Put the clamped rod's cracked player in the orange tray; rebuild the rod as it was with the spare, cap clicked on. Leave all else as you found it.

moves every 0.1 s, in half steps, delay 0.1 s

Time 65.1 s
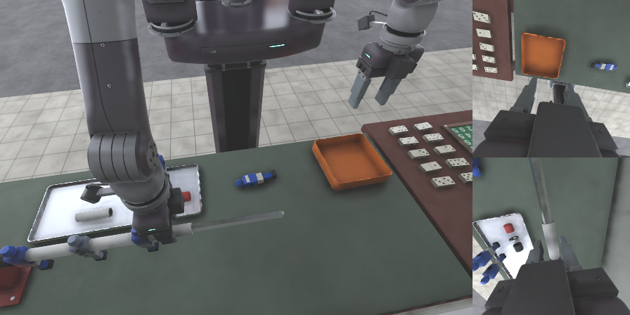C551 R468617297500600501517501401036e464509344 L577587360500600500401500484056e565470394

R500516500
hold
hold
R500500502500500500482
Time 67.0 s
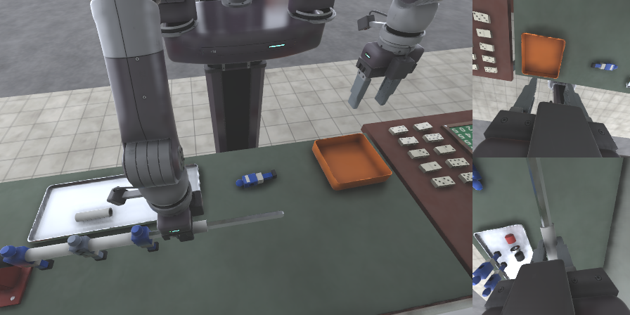C551 R481619299499600500517501401023e473510345 L577587360500600500401500484056e565470394

R609500519
R609500519500500498500
R609500519
R607500521
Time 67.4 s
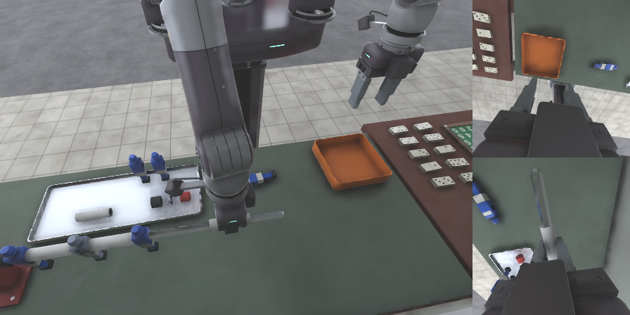C551 R503619302499600500517500401023e486511347 L577587360500600500401500484056e565470394

R607500519
R609500519500500498500
R609500519
R607500519
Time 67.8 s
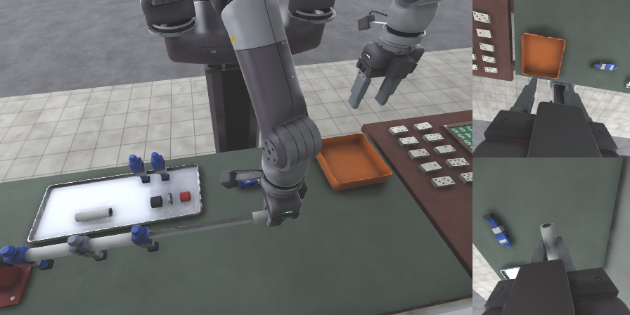C551 R526619306499600500517500401023e498516351 L577587360500600500401500484056e565470394

R603500523
R580502533
R547502549
R498502566
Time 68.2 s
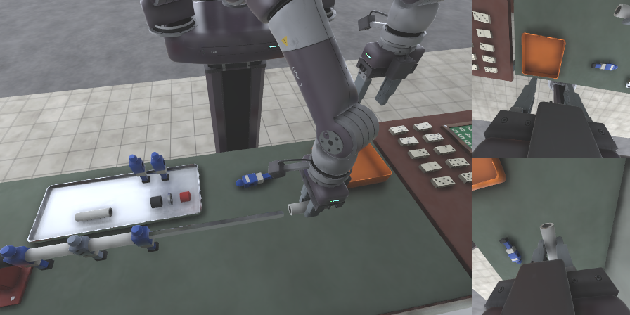C551 R542619313499600500517500401023e507519355 L577587360500600500401500484056e565470394

R455502575500500498500
R418506559
R396510533
R383512512
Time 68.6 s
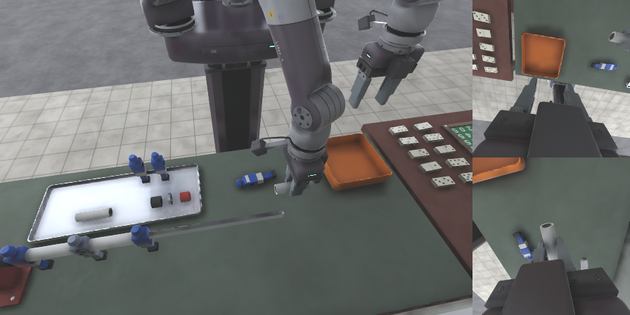C551 R531620324501600499517499401023e504510359 L577587360500600500401500484056e565470394

R381512504
R382512502
R380512502
R380512502
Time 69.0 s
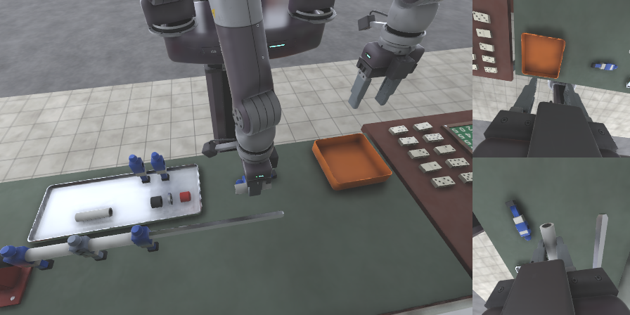C551 R505622325501600500517500401023e488504356 L577587360500600500401500484056e565470394

R380512502
R380512502
R380512502500498502500
R380512502
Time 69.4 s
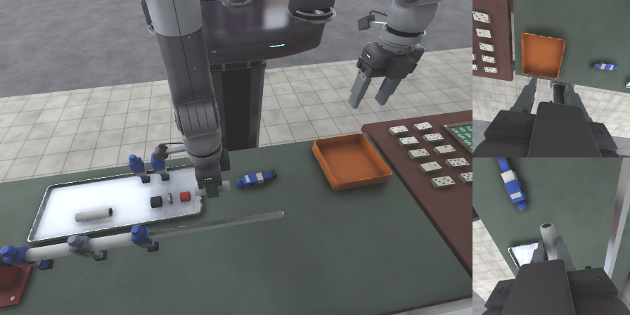C551 R481624325501600500517500401023e473503353 L577587360500600500401500484056e565470394

R380512502
R380512502500500504500
R379512504
R379512504
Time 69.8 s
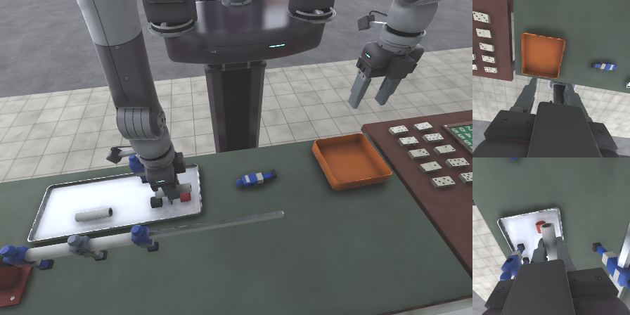C551 R457626325501600500518500402023e457504351 L577587360500600500401500484056e565470394

R382514502
R388530501
R402550500
R430572499
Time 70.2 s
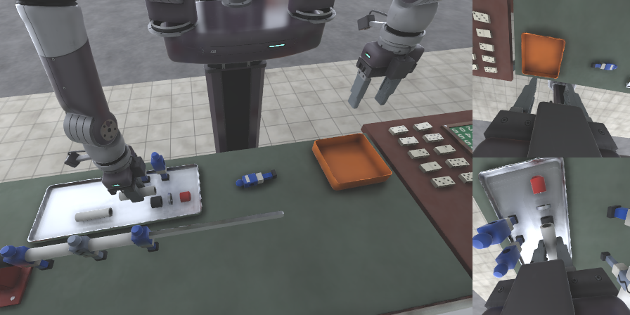C551 R437630325501600500518500402023e445507351 L577587360500600500401500484056e565470394

R460582499
R482566501
R492540499
R496518500
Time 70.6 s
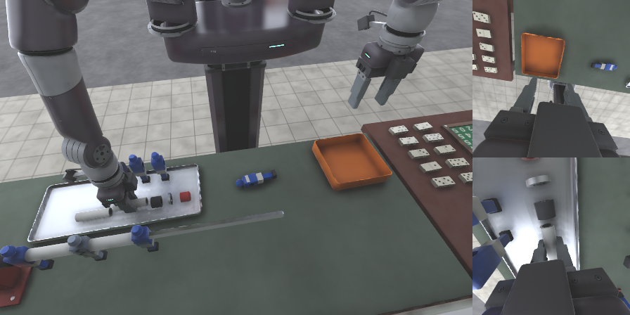C551 R430645325500600500518500402023e437522348 L577587360500600500401500484056e565470394

hold
hold
hold
R500502502500500500515
hold
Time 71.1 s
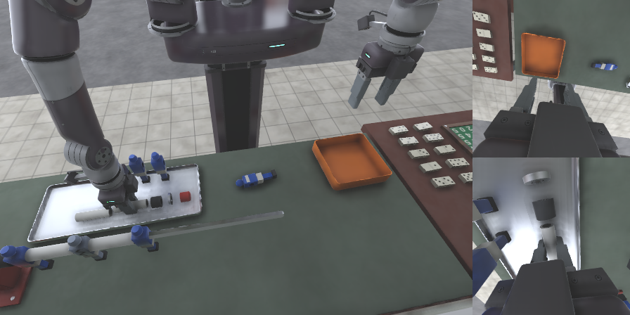C551 R430645325500600500518500402031e437522348 L577587360500600500401500484056e565470394

hold
R500502500
R500492500
R500476500
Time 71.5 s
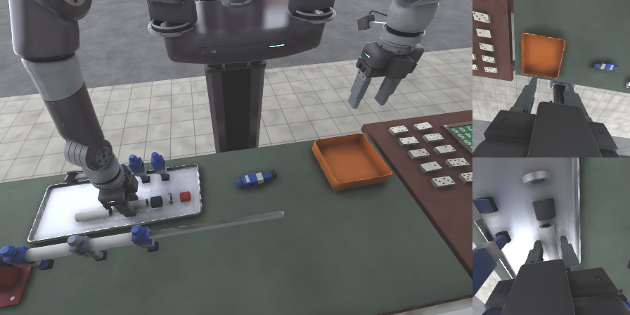C551 R429645325500600500518500402038e437522348 L577587360500600500401500484056e565470394

R502450500
R506422498
R517406487500500500507
R534406470
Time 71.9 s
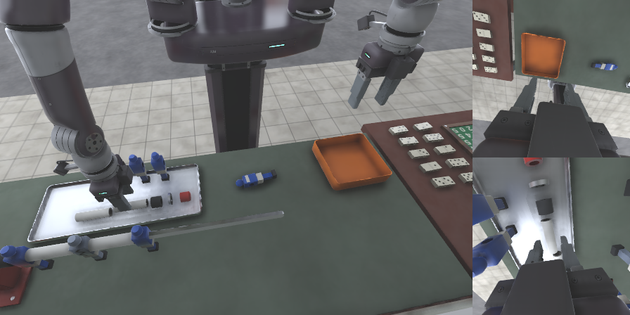C551 R431631324500600500518500402045e439509351 L576587360500600500401500484056e565470394

R549414455
R558420448
R560424444
R560426442
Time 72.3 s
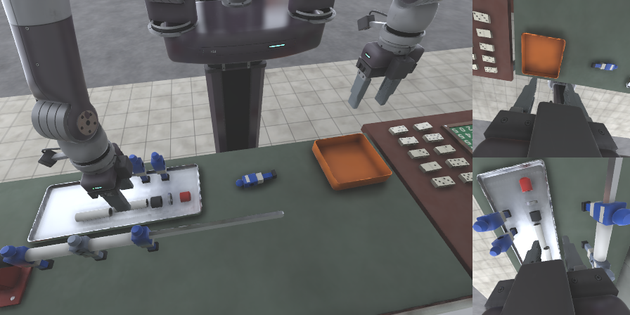C551 R440615315499600500517500402045e446500353 L577587360500600500401500484056e565470394

R558434434500502498500
R555450425
R543472429
R526494444
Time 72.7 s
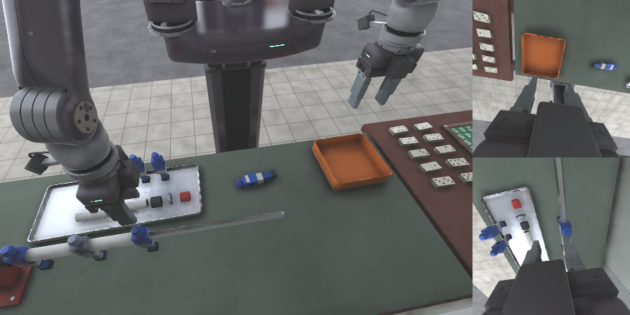C551 R453603299500600500517500401045e456498350 L577587360500600500401500484056e565470394

R510504465
R503504486
hold
hold
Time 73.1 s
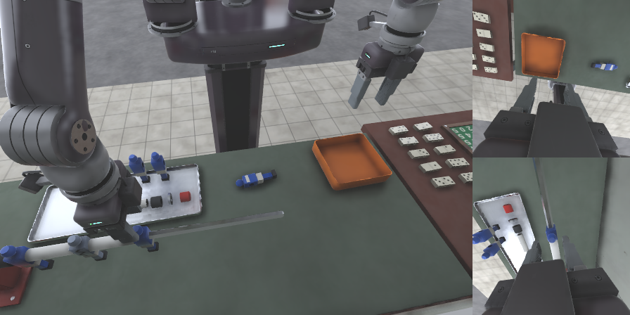C551 R454603294500600500517500401045e456501347 L577587360500600500401500484056e565470394

R500502502
hold
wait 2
R500512502500500500492
R500526502
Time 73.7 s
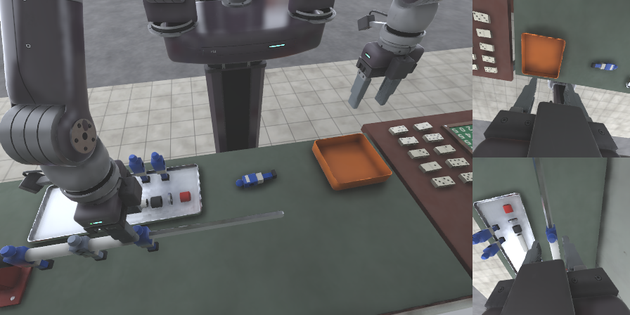C551 R454604294500600500517500401037e456501347 L577587360500600500401500484056e565470394

R500546502
R502558500
R502552500
R500536500
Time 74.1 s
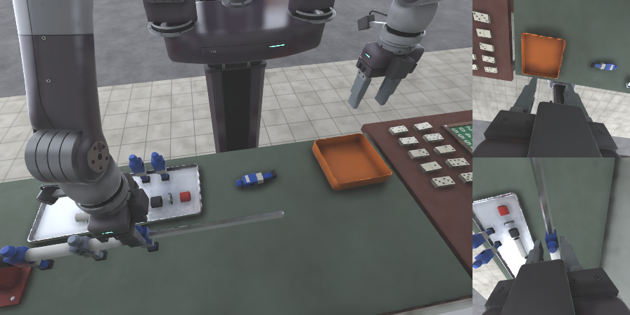C551 R454614294500600500517500401037e456508344 L577587360500600500401500484056e565470394

R500518502
hold
hold
R500500502500500500482
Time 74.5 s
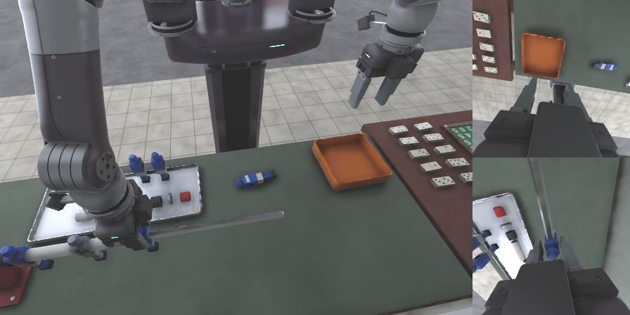C551 R454616294500600500517500401037e456510343 L577587360500600500401500484056e565470394

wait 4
R500502502500500500493
R500502502500500500504
hold
hold
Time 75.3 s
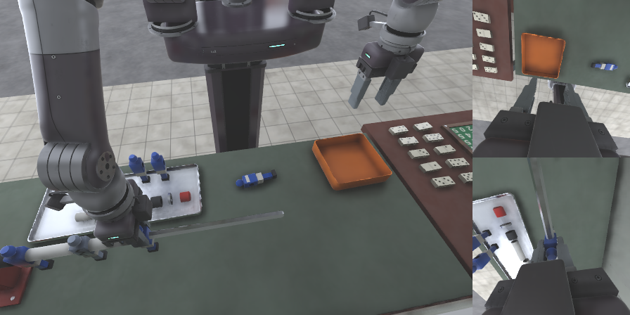C551 R454616294500600500517500401024e456510343 L577587360500600500401500484056e565470394

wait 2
R516502505
R538500508
R567500514
R589500518
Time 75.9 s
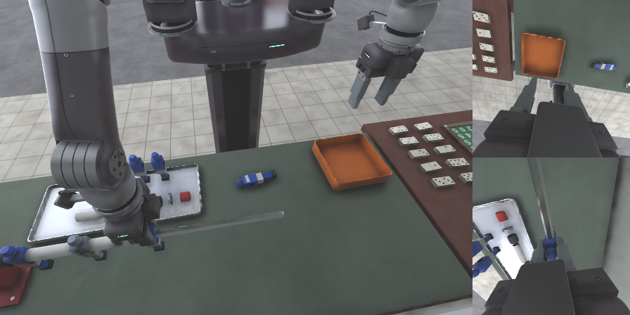C551 R461616295500600500517500401024e461508344 L576587360500600500401500484056e565470394

R601500519
R605500519
R605500519
R605500521
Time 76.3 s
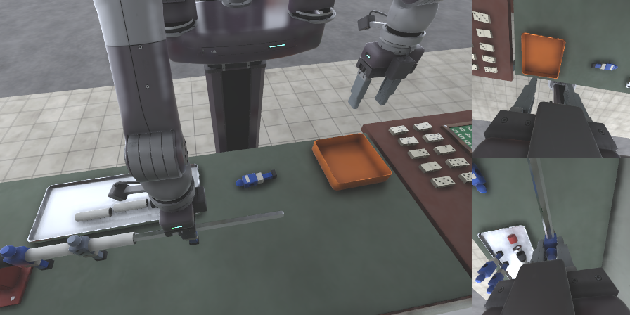C551 R482616299499600500517500401024e473508346 L577587360500600500401500484056e565470394

R605500521
R605500521
R605500519
R605500521
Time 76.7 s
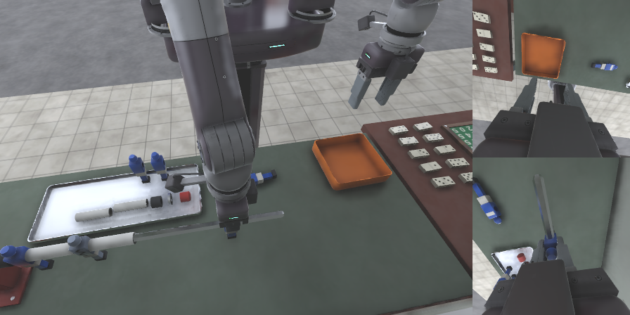C551 R504616302499600500517500401024e486509348 L577587360500600500401500484056e565470394

R605500521500500498500
R605500521
R603500521
R599500522
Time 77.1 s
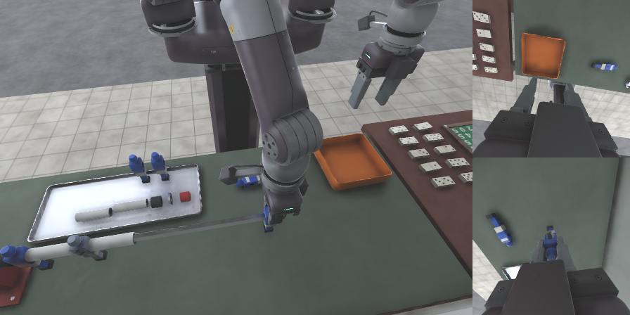C551 R523616306499600500517500401024e495512351 L577587360500600500401500484056e565470394

R578496535
R549488551
R501482570
R460478584
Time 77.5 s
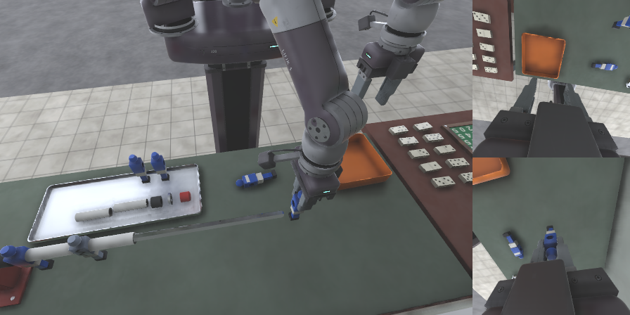C551 R537615314500600500517500401024e504513355 L577587360500600500401500484056e565470394

R425484579
R404492566
R392498555
R389500549
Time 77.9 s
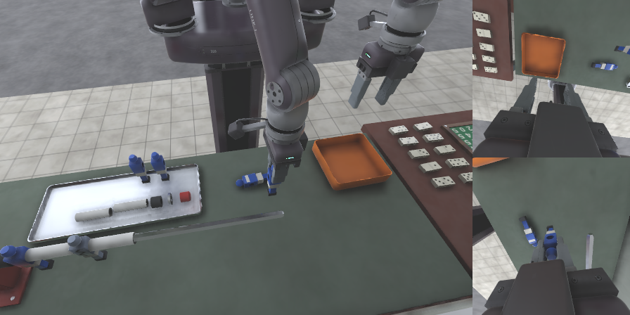C551 R518612330500600499517499401024e495497363 L577587360500600500401500484056e565470394

R387500547
R387502547
R387502547500498502500
R387502545
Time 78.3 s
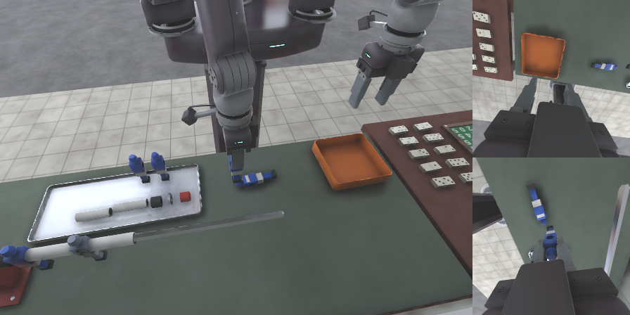C551 R498611338501600500517500401024e486491365 L577587360500600500401500484056e565470394

R387502545
R387504545
R391514543
R397528539
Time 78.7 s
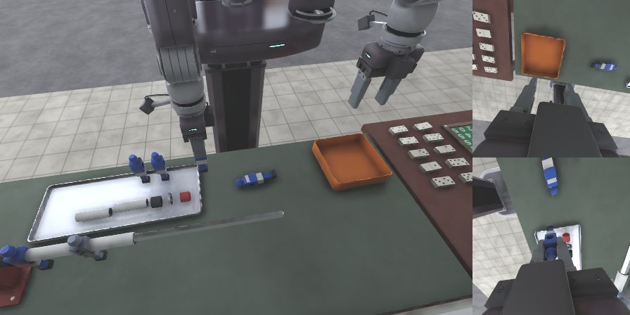C551 R476612347501600500517499402024e472487367 L577587360500600500401500484056e565470394

R424552525e449540483 Le500500498
R453568511e467560480 Le500500496
R476560500e483556483 Le500500496
R488538499e491536489 Le500500496
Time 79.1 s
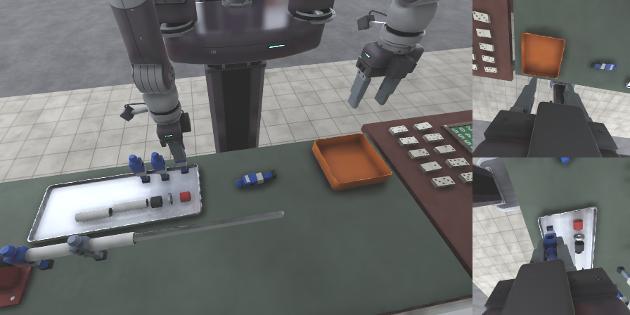C551 R462624352500600500517500402024e461497363 L577587360500600500401500484056e565470394

R496518500e496516494
R498508502e498504498
Re500500500
hold
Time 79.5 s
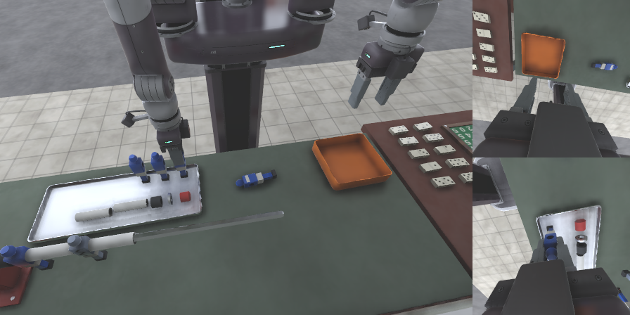C551 R461626352500600500518500402024e461499362 L577587360500600500401500484056e565470393

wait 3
R498504500
hold
hold
R500502500500500500500
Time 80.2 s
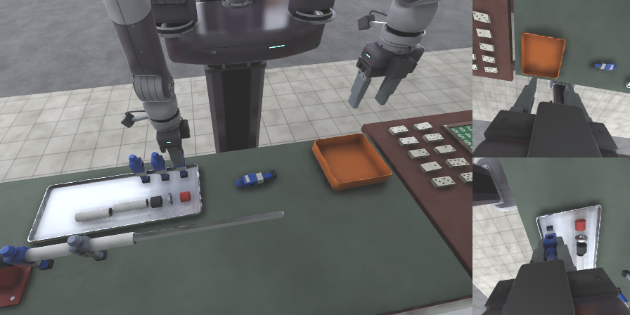C551 R461626352500600500517500402024e461499362 L577587360500600500401500484056e565470393

hold
hold
hold
R500502502500500500515
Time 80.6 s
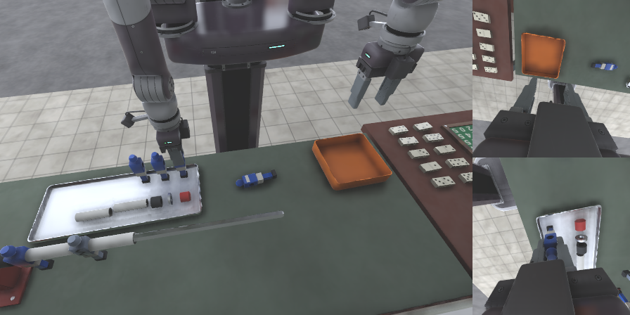C551 R461626351500600500517500401024e461499362 L577587360500600500401500484056e565470393

hold
hold
hold
R500500500
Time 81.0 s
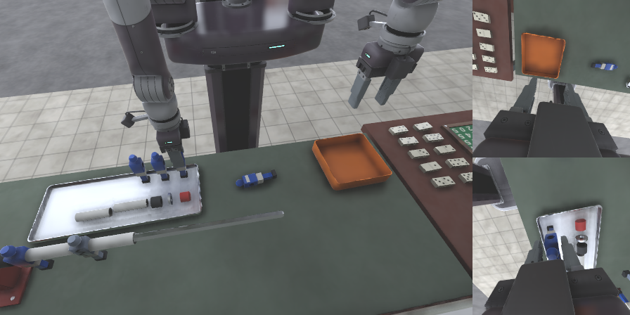C551 R461626352500600500517500402039e461499362 L577587360500600500401500484056e565470393

R500488500
R498470500e500472526
R496442498e499452546
R494418496500498500506
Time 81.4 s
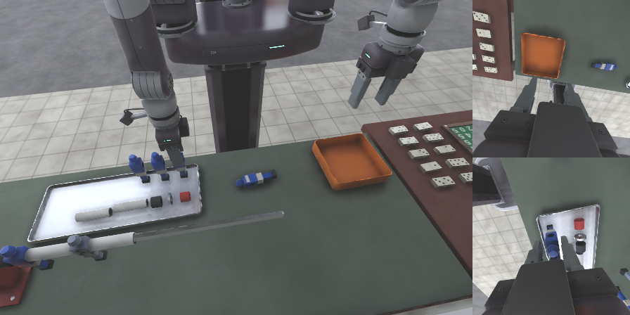C551 R461623351500600500517500401039e461497364 L577587360500600500401500484056e565470394

R480422475
R461444447
R445468424
R435482414
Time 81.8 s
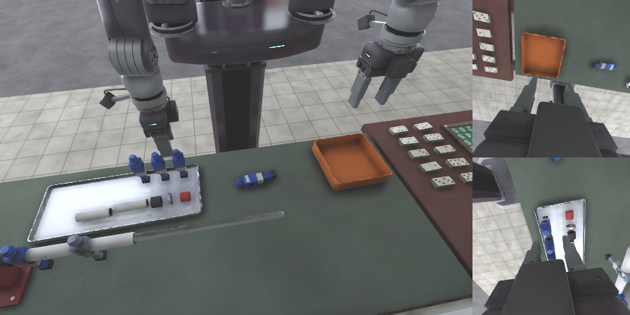C551 R456607344500600500518500402045e456486371 L577587360500600500401500484056e565470394

R434488409500502502500
R434488407
R434488407
R434488407
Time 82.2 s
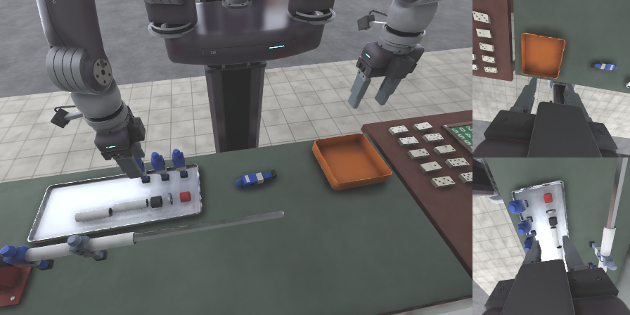C551 R443604325500600501517500402045e449490363 L577587360500600500401500484056e565470394

R434488407
R434490407
R444496404
R458504401
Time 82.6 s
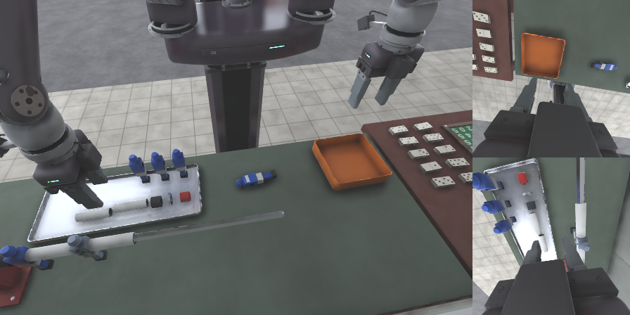C551 R429601305500600501517501402045e442499354 L577587360500600500401500484056e565470394

R477512418
R492514443498502502500
R502510470
R503506490
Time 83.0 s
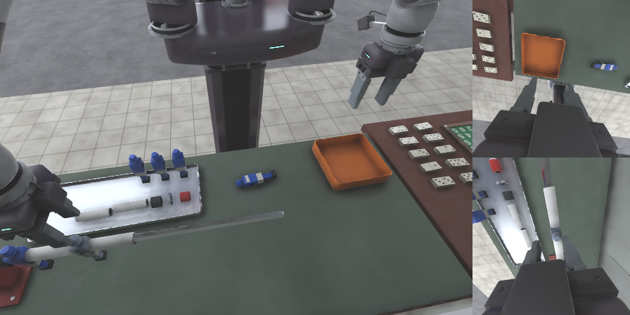C551 R425603291500600501517501401045e441508347 L576587360500600500401500484056e565470394

hold
hold
hold
hold
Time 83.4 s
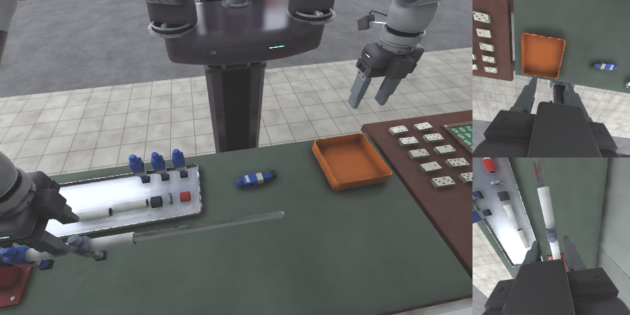C551 R425604289500600500516500401045e441510346 L577587360500600500401500484056e565470394

hold
R502498502
hold
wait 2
R502512502500500500492
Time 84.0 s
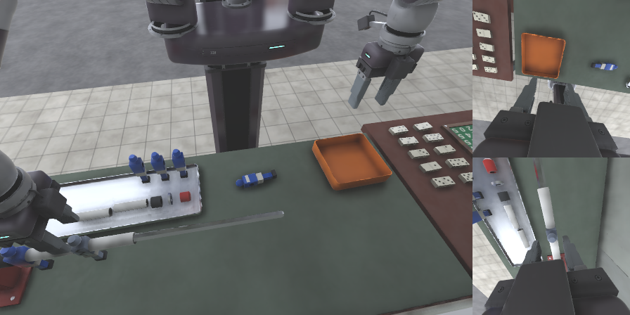C551 R426603289500600500516500401045e441509346 L577587360500600500401500484056e565470394

R502526502
R504546502
R504558500
R504552500
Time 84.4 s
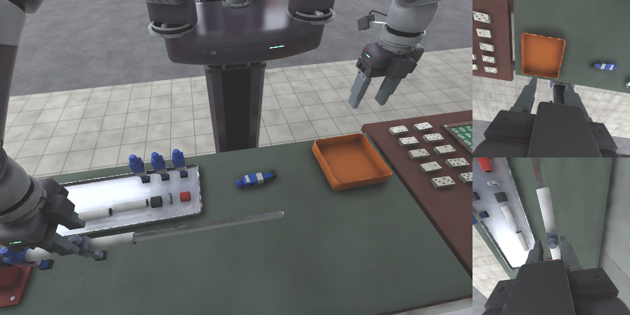C551 R426612289500600500516500401037e441515345 L577587360500600500401500484056e565470394

R502536500
R500516502
R500506502
hold
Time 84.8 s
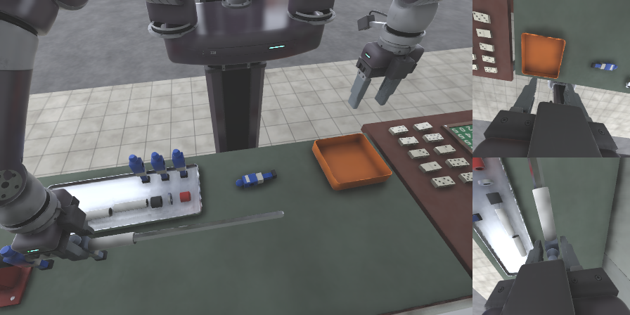C551 R426616289500600500516500401037e441518344 L577587360500600500401500484056e565470394

R500500502500500500482
hold
hold
hold
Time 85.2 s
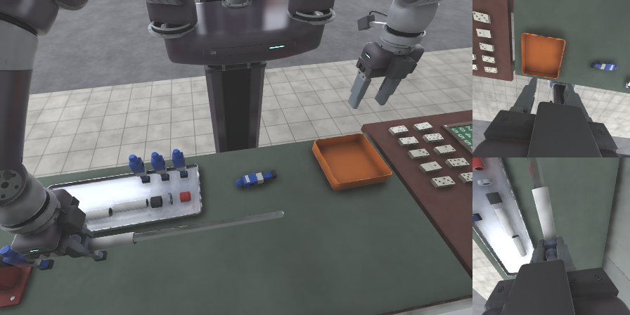C551 R426616289500600500516500401024e441518344 L577587360500600500401500484056e565470394

hold
R502502502500500500493
R502502502500500500504
hold
R500500504
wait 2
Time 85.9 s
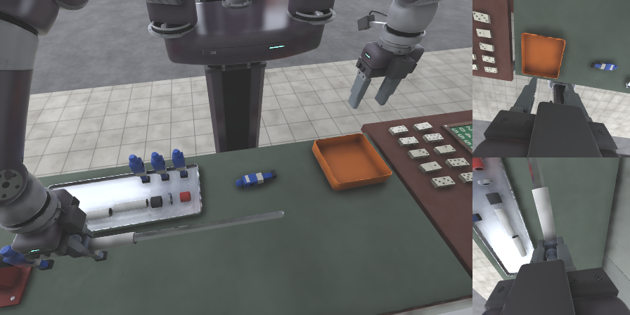C551 R427616289500600500516500401024e441518344 L577587360500600500401500484056e565470394

R516500505
R536500508
R565500512
R589500516
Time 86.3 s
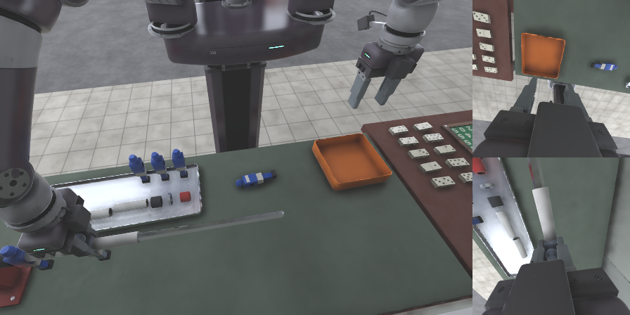C551 R431616290499600500516500401024e445515344 L576587360500600500401500484056e565470394

R601500519
R603500519
R603502519
R603500519
